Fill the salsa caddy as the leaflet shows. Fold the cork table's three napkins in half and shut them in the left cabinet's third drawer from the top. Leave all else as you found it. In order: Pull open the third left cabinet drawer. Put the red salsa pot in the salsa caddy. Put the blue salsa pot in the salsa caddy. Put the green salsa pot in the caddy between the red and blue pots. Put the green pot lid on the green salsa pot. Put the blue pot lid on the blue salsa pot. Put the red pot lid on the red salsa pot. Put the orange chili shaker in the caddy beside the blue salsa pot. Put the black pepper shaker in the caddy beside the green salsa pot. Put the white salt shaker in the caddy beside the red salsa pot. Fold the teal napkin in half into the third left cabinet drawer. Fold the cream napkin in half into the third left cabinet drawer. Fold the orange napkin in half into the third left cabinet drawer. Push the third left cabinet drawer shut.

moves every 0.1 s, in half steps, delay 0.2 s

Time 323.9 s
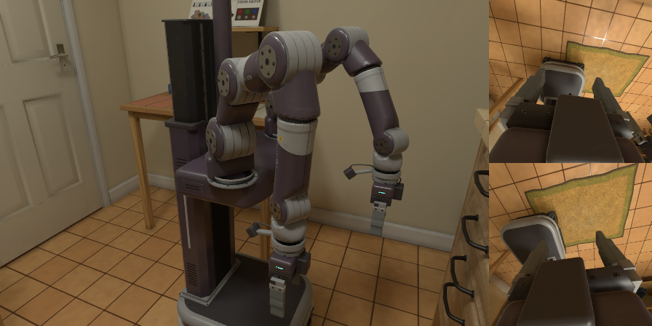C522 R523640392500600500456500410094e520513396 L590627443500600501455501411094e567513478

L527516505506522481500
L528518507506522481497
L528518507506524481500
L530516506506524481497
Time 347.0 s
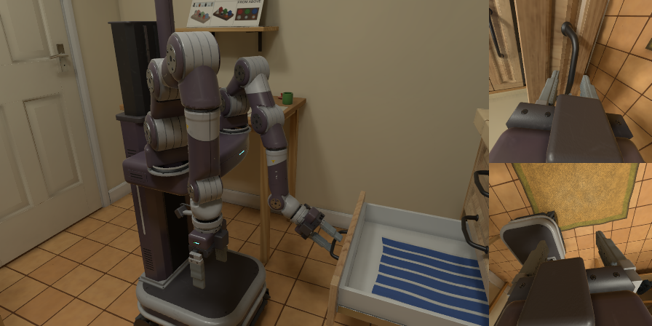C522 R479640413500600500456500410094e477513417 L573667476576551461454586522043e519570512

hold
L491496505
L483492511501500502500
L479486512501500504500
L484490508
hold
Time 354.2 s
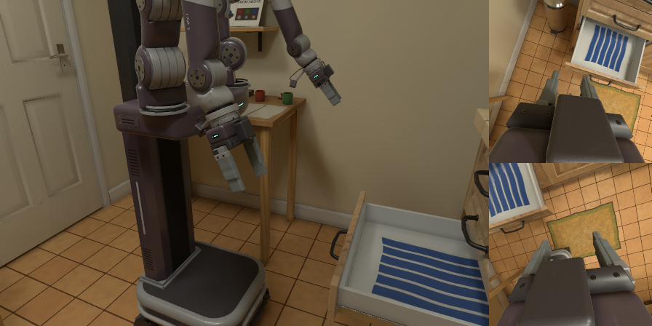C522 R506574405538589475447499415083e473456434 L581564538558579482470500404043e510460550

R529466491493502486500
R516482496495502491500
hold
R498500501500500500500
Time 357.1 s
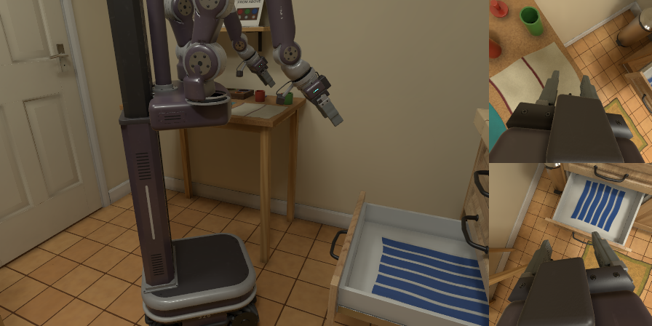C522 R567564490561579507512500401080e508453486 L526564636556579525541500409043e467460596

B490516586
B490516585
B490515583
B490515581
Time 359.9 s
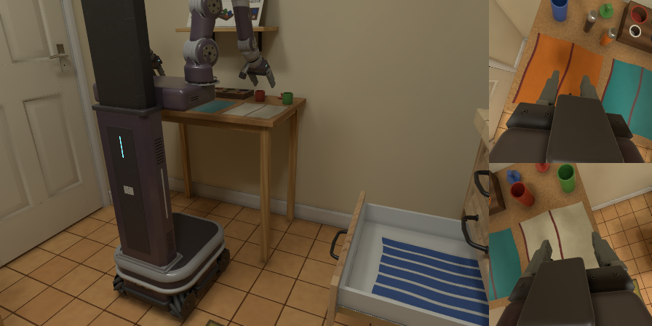C522 R524564640535579551583500444080e488453592 L387564705518579558596500471043e377460631

B514514500
hold
hold
hold
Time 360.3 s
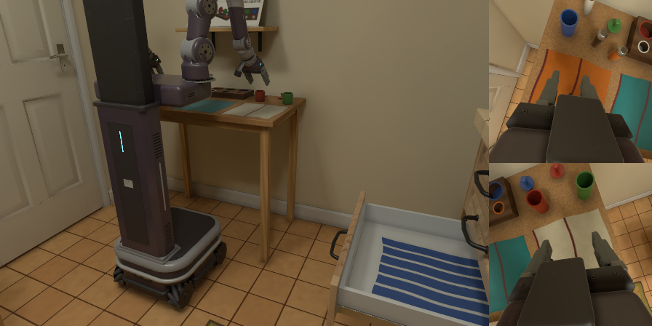C522 R519564652535579550583499444080e483453607 L383564717518579558596499471043e372459645

hold
hold
hold
hold
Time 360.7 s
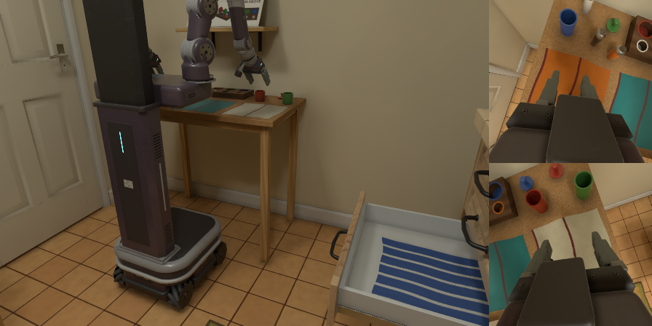C522 R520564651535579551583500444080e483453607 L383564716518579558596500471043e372460645

hold
E497500
E486500
E476500
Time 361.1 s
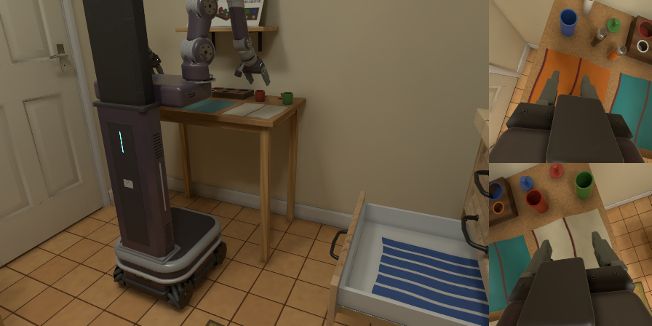C522 R520564651535579551583500444080e483453607 L383564716518579558596500471043e372460645

E476500
hold
hold
hold
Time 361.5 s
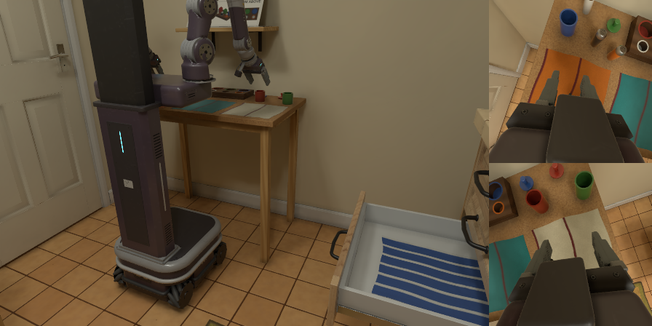C522 R520564651535579551583500444080e483453607 L383564717518579558596500471043e372460645

hold
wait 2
R500504513500498500500 L502504513500500500504
R500508531500496500500 L506508530500498500510e502510532
R499514549502494499500e506518530 L508514549502496499500e506510553
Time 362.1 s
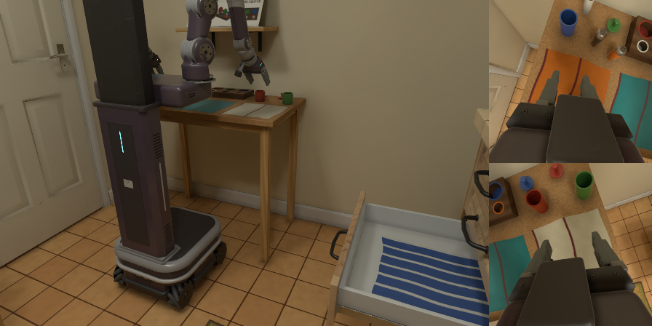C522 R520564651535579551583500444080e483453607 L383564717518579558596500471043e372460645

R501518562502492499500e509524538 L509518560502496499506e506514564
R501518566502490499500e511524541 L509518565502496499500e509522560
R499518567502490499500e510524544 L511516564502496499506e509526551
R500518564504492498500e509526542 L510516562504496500500e509530547
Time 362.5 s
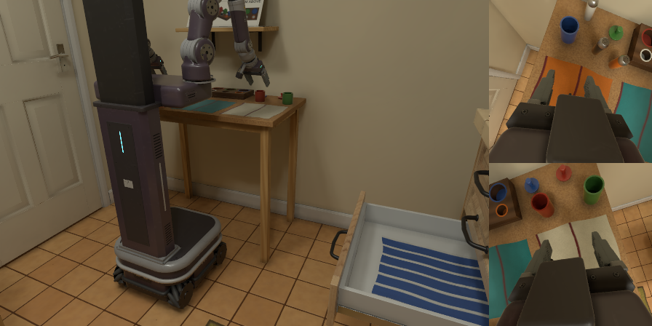C522 R520567661533579552585500447080e484457613 L385567726517579559596500473059e373462655

R499516563504492498500 L510518562504496500506
R500516564502490499500 L509518565502496499500
R501518566502490499500 L509516565502496499506
R500518564502490499500 L508516563504494500500
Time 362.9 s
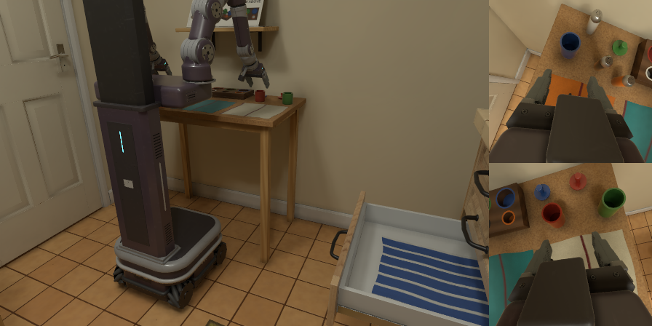C522 R520571675530578555588500452080e486462622 L387571740516578561597500475071e375468666

R498516561503492501500 L509514560
R499512549504494500500 L508512547502496499500
R501508535502496499500 L505508533502498499500
R500502518502496499500 L502502517
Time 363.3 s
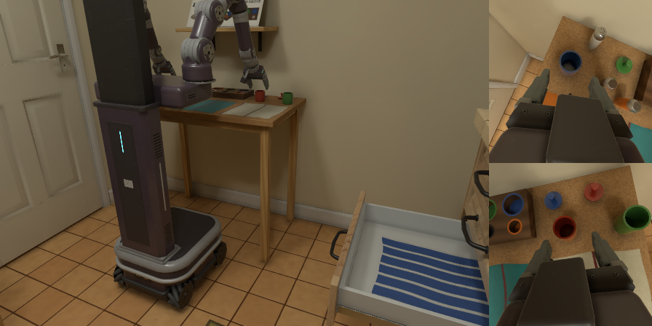C522 R520575689526577558591500458080e488468630 L390576753514577562598500479077e377475675

L500496504502500499503
hold
hold
hold
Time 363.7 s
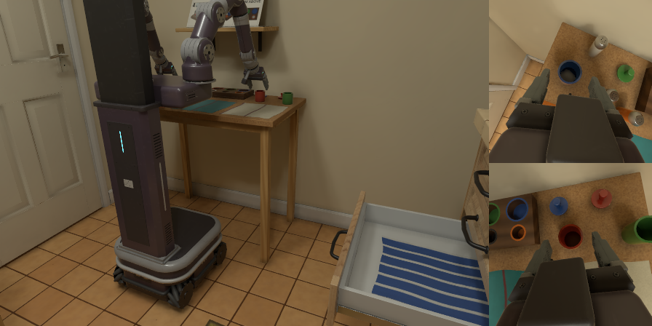C522 R520577694525577559592500461080e488471633 L390577758513577563598500479077e377478678

hold
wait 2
R500498496
R500496496
hold
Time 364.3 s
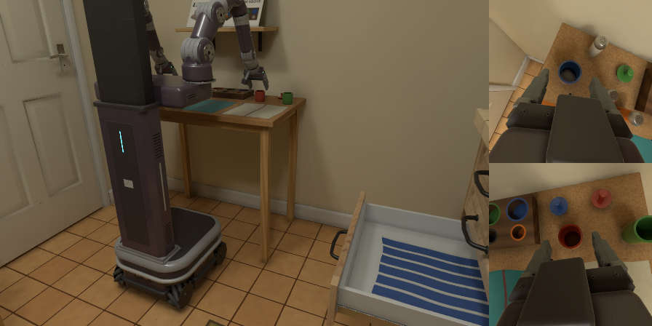C522 R520577694525577559592500461080e488471633 L390577758514577563598500479080e377478678

R499498498
hold
R500500500 L499500498
R502504504 L502506504
R504512509 L503514510
R506520517 L502522519
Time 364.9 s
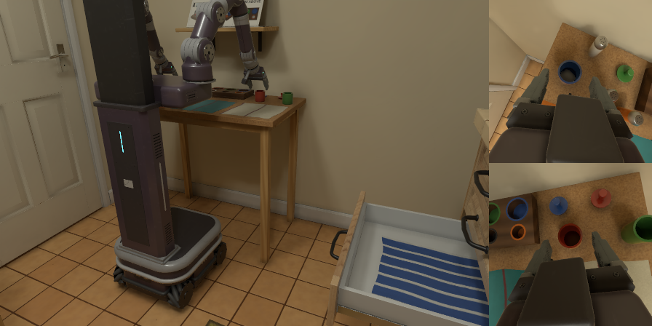C522 R520577694525577559592500461080e488471633 L390577758514577563598500479080e377478678

R509524522 L503528525
R509526522 L504532527
R510526520 L505530524501500502500
R508520516 L502522519
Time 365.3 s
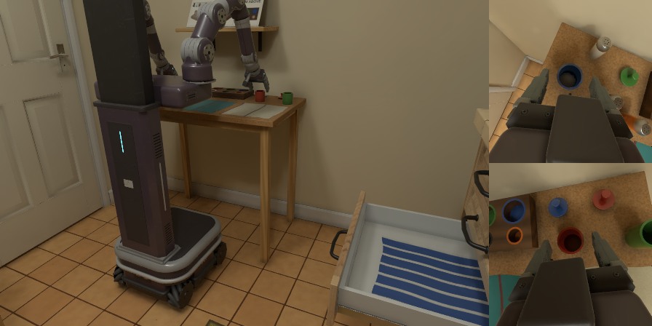C522 R522581697525577559592500461080e490475636 L391582762514577563598500479080e378482682

R505512511 L502514513
R502506504 L500506504
hold
L499498498
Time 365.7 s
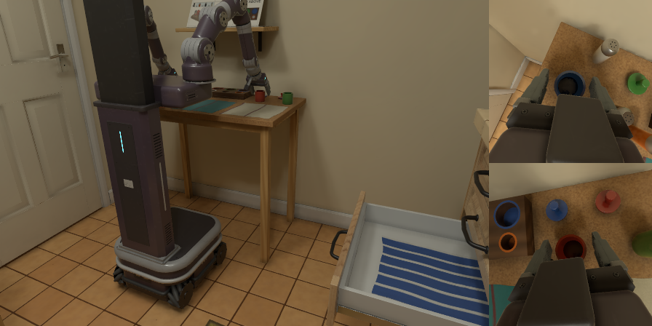C522 R523586701525577559592500461080e491480639 L392587767513577563598500479080e379489686

hold
R499498498500500500494 L499498498500500500494
hold
R499498498500500500494 L499498498500500500494
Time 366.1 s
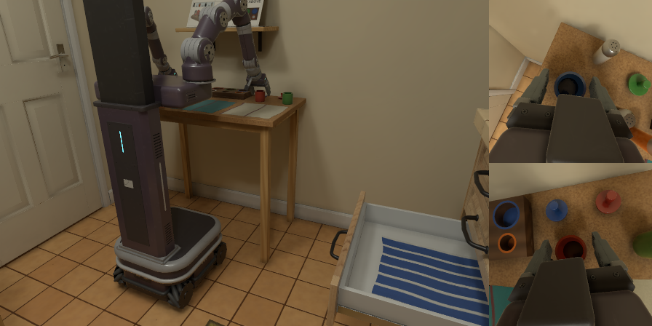C522 R524586701525577559592500461080e491480640 L392588767513577563598500479080e379489687

hold
R499498498500500500494 L501498497500500500494
hold
R501498497500500500494 L499498498500500500494
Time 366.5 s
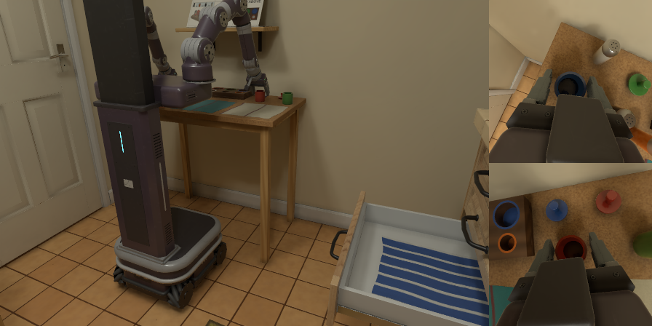C522 R523586701525577559592500461064e491480640 L392588767513577563598500479063e379489687

L499498498
R499498498500500500494 L499498498500500500494
hold
R500498500500500500494 L500498500500500500494
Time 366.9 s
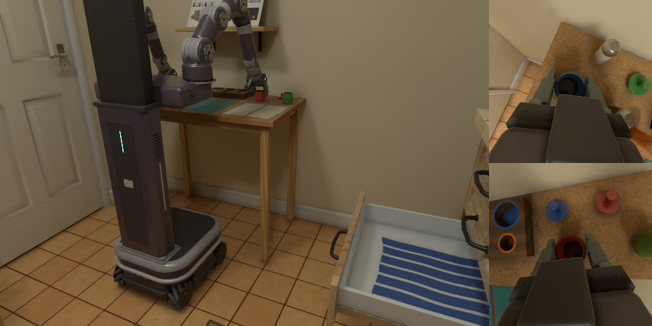C522 R524586701525577559592500461054e491480639 L392588767513577563598500479054e379489687

hold
hold
L501498497
hold
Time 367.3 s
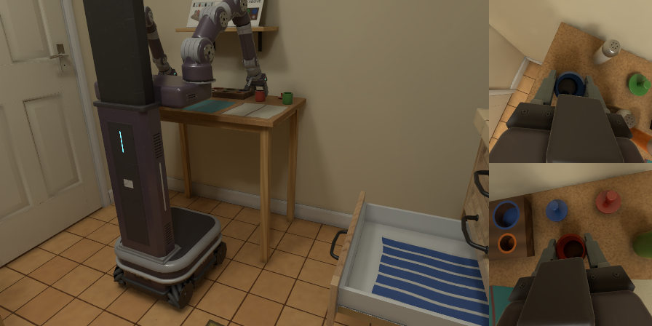C522 R524586701525577559592500461054e491480640 L392588767513577563598501479054e379489687

hold
R497482499
R492464502
R478450509502496499500
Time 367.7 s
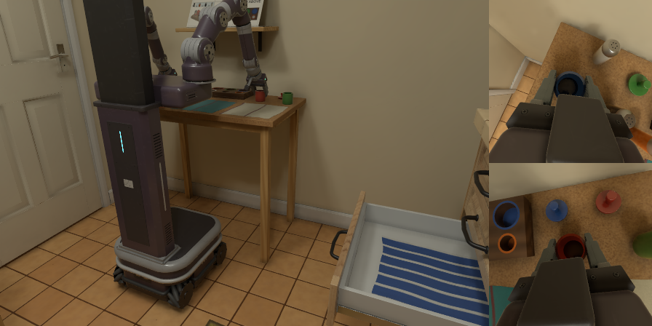C522 R524586701525577559592500461054e491480640 L392588767513577563598501479054e379489687

R464450517502490499500
R450462531500488500500
R442478541500488500500
R437490544500488500500
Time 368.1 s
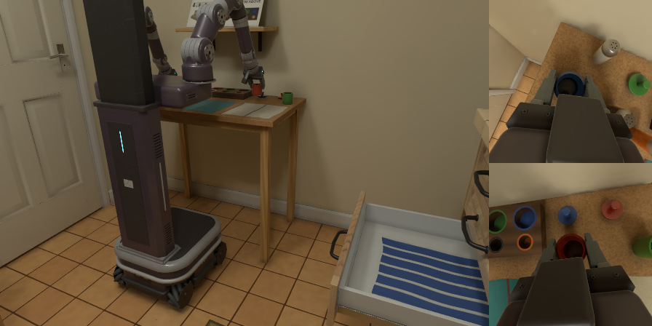C522 R518576704523576560593500465054e487474637 L392588767513577563598500479054e379489687

R437492544500488500500
R438494546500490500500
R440496545500490500500
R440496545503490501500
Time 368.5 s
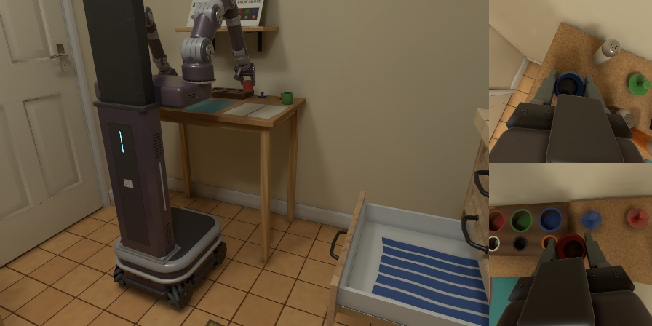C522 R505574714518577562596499472054e480473640 L392588767513577563598500479054e379489687

R439496548503490501500
R439496548500490500500
R441498549500490500500
R443500548500488500500
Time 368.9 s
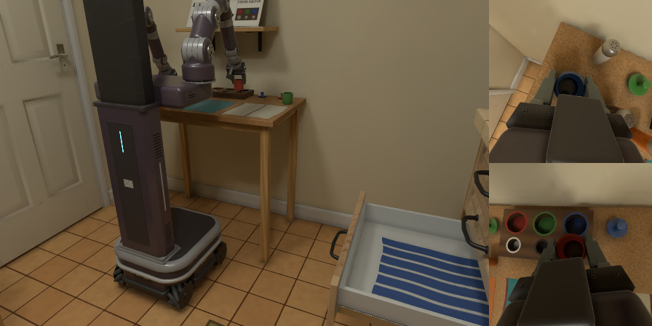C522 R492574725514577563598500479054e474476645 L392588767513577563598500479054e379489687

R444498549502490499500
R448498548503490501500
R455498540501492502500
R471500523501494502500
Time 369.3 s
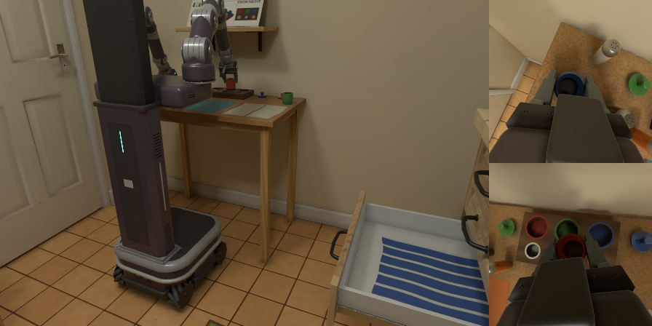C522 R481574736509577564599499486054e468480650 L392588767513577563598500479054e379489687

hold
hold
hold
hold
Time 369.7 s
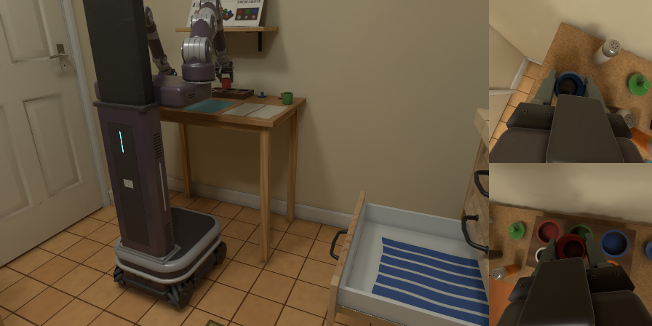C522 R476574741507576564599499489054e465483653 L392588767513577563598500479054e379489687

hold
hold
R503498496
hold
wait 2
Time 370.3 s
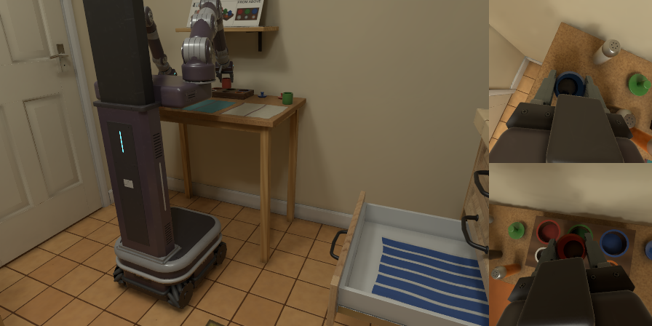C522 R476574740507576564599499489054e465483653 L392588767513577563598500479054e379489687

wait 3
R498498496500496500500
R496498495498490501500
R491498500499484503500e508504503
R488500503497482504500
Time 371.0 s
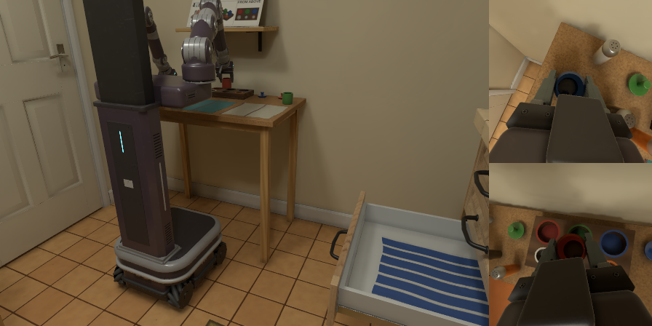C522 R476574740507576565600499490054e465483653 L392588767513577563598500479054e379489687

R485500501496480502500
R483490506496478502500
R479502512496482502500
R475502521498486501500
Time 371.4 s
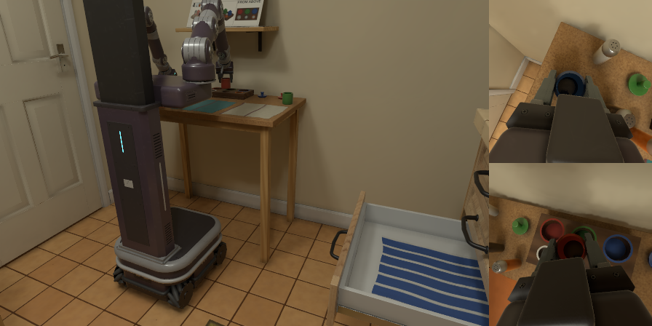C522 R474574742500576565600500501054e466483653 L392588767513577563598500479054e379489687

R470500530500490500500
R468498535502492499500
R470498539502494499500 L499496498
R470498539500496500500
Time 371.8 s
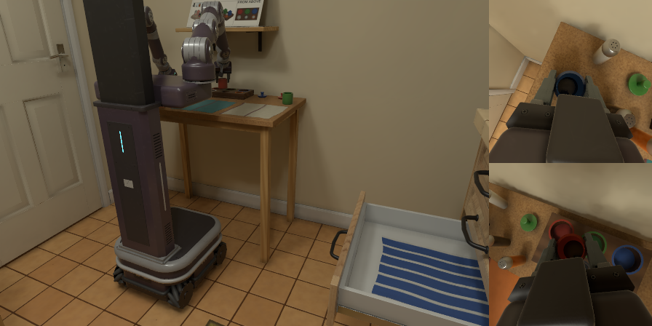C522 R468575747492577563599501512054e466488656 L392588767513577563598500479054e379489687

R477498531500496500500
R485498520
R493498508
hold
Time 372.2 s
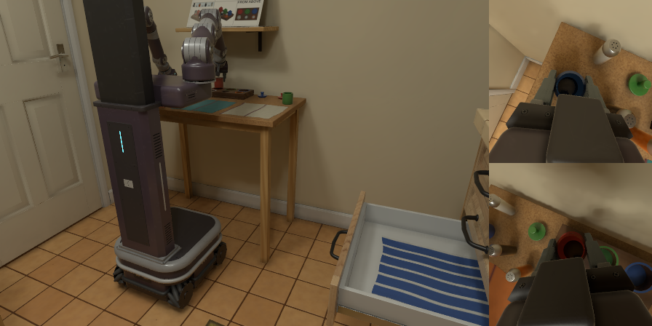C522 R462575755490577563599500516054e463495659 L392588767513577563598500479054e379489687

hold
hold
R501496497
hold
R499500498
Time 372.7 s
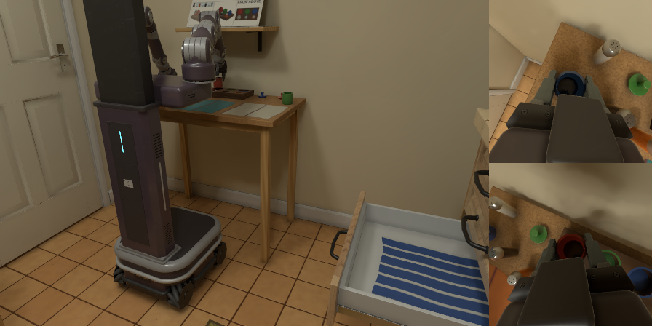C522 R461575756489577563599500516054e462496659 L392588767513577563598500479054e379489687

R498502501
R499504503
R501502502
R500504500
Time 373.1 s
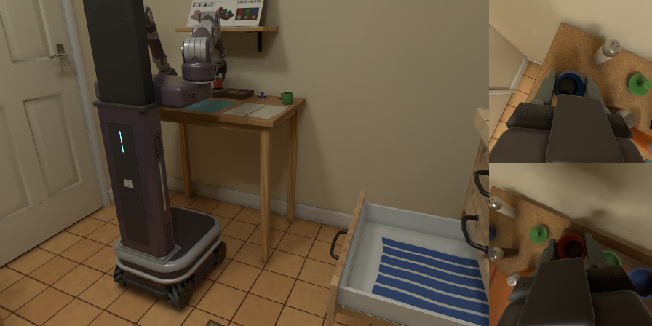C522 R461575757489577563599500516054e462497660 L392588767513577563598500479054e379489687

R501506497
R500508496
R500508496
R501506497
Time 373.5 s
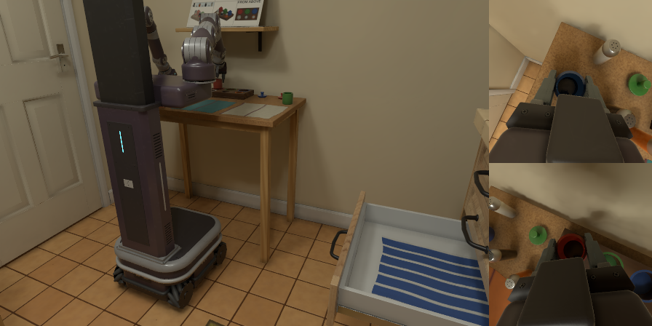C522 R461577758489577563599500516054e462498660 L392588767513577563598500479054e379489687

R501506497
R501506497
R501506497
R501506497
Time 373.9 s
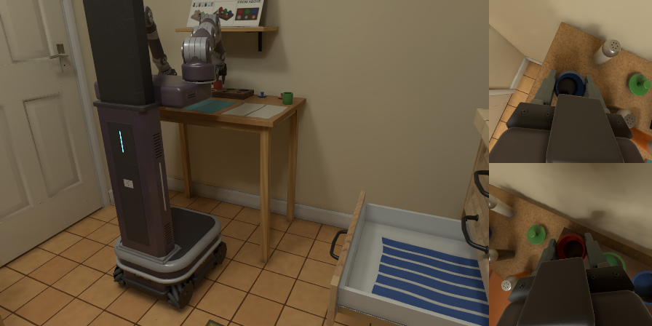C522 R461579758489577563599500516054e462500661 L392588767513577563598500479054e379489687

R502508495
R500508496
R501506497
R501506497
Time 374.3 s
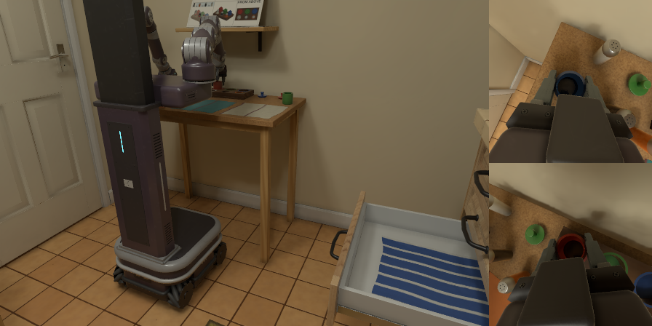C522 R461581758489577563599500516054e462501661 L392588767513577563598500479054e379489687

R501506497
R501498497
hold
hold
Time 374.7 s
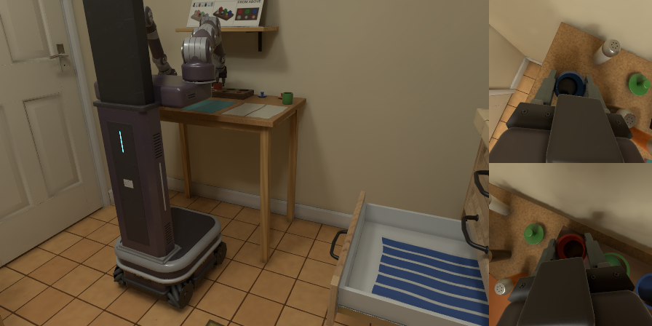C522 R461582758489577564599500516054e462502661 L392587767513577563598500479054e379489687

hold
hold
hold
R500498496500500500516
hold
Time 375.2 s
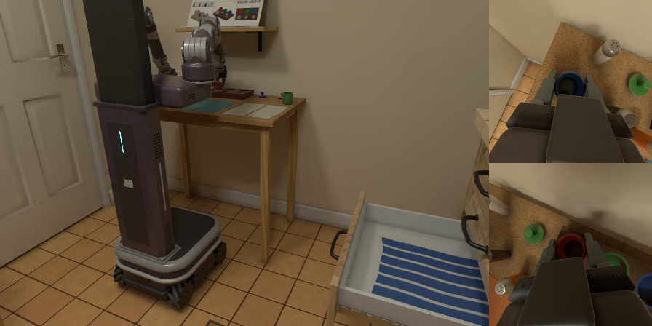C522 R461582758489577563599500516054e462502661 L392588767513577563598500479054e379489687

hold
hold
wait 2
R502482490 L500480496500504500500
R502464481 L502458495500508500500
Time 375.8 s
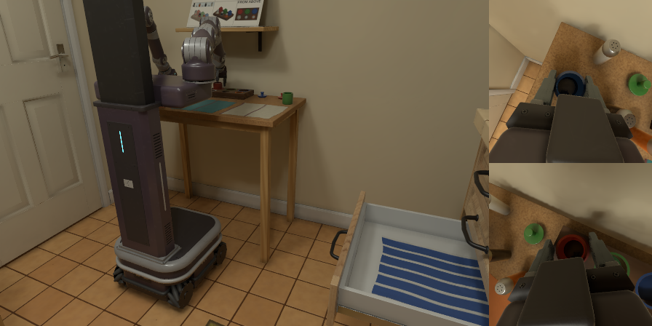C522 R461582758489577563599500516070e462502661 L392588767513577563598500479054e379489687

R505446469 L503436492500512500500
R509442455 L507426488502516499500
R519454442501502502500 L520430477502520499500
R528474433501504502503 L536444469500522500500
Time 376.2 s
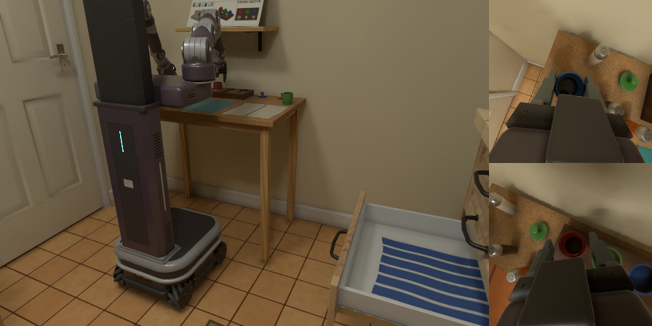C522 R461574753490577563599500516070e462494659 L392578766517577562596500473054e378481686

R536488427500506500500 L553458463500520500500
R540494427500508500500 L567472459500518500500
R543496428500508500500 L572484456500518500500
R546496429500506500500 L575492457500518500500
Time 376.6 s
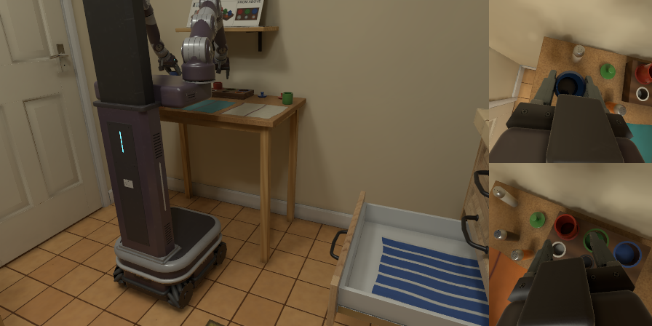C522 R467569740492576564599500513073e465481652 L400568760526576559591500460054e378470682

R549498432500506500500 L576496461499518498500
R553500434500506500503 L576498461500520500500
R557502439500510500500e525482474 L577498462500520500500
R561502443499514498500e524486477 L576498463500520500500
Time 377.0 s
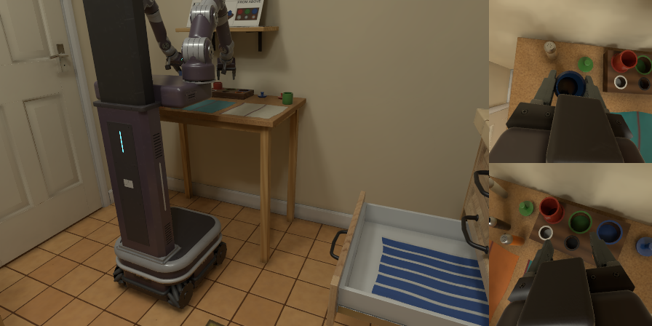C522 R477568726495576564600501508073e469473644 L416566752533577555585500448054e384467678

R563502447499516498500e524490477 L576500463499520498500
R564502449500516500500e527492478 L576500463499518498500
R565502451500518500500 L576496465500518500500
R566504452500516500500 L576496465500520500500
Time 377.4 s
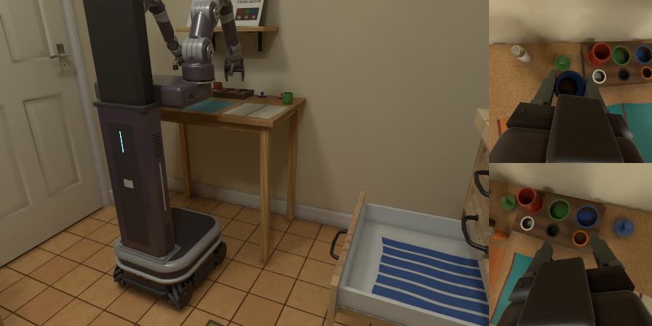C522 R490569715501576565600500498076e474470638 L432566745541577550577500436054e391467676

R567506454499516498500 L575498466500520500500
R568504456499516498500 L575498468501518497500
R568504456500518500500 L576500470501516497500
R568504456500518500500 L575500472500516500500
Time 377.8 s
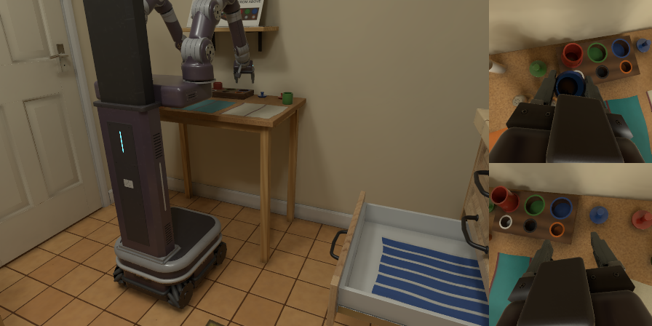C522 R504570705509576564599500487076e481469634 L448566738547577544568500427054e398468674

R568504458500516500500 L575502477500514500500
R568504458500516500500 L577506480500512500500
R568504458499516498500 L577508485499512498500
R568504460499518498500 L577510489501512497500
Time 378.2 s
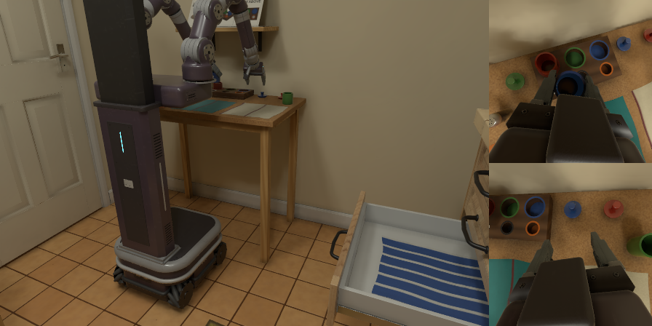C522 R519571696516576563597501475076e487469629 L465567733551577538560500420054e406470673

R568504460500518500500 L577510494502512499500
R569504460500518500503 L577512498502512499500
R570506461499516498500 L576512505500510500500
R568508462499516498500 L575512512499508498500
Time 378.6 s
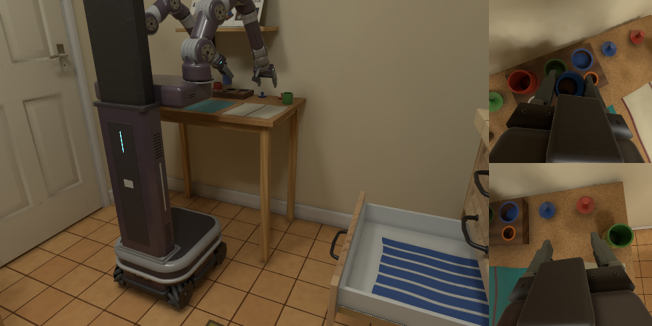C522 R533573687523576560593501463076e494470626 L481570731554577534552500415054e415476674

R570506461500518500500 L573514522501506497500
R566506461500518500500 L568514529501504497500
R552504470499514498500 L551512526
R537502480499508498500 L532508520
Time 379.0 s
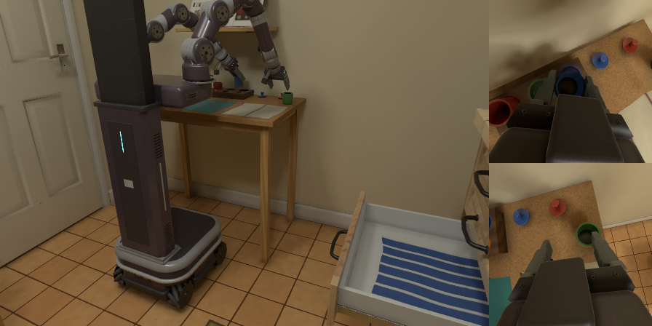C522 R549575679530576557588501452079e501472622 L497574734556577530547500412054e423487676

R517498489 L513502514502500499500
R505496496500502500500
hold
hold
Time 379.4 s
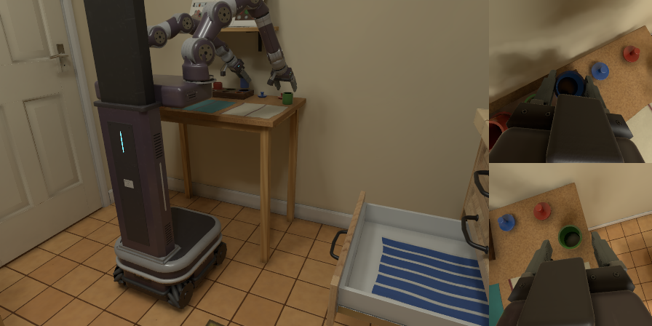C522 R556576676533576555585500448079e505474620 L504576737557577530546500411054e427497678

hold
hold
R496498500
R492498502
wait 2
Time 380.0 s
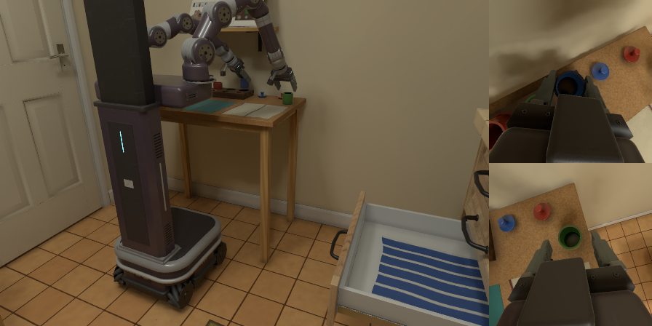C522 R555576676534577555585501447079e504474620 L504576738557577530547500412054e427497678

hold
R502504504 L495500498
R504514509 L494502496
R507522514 L495502494
R509526518499500498500 L494504492
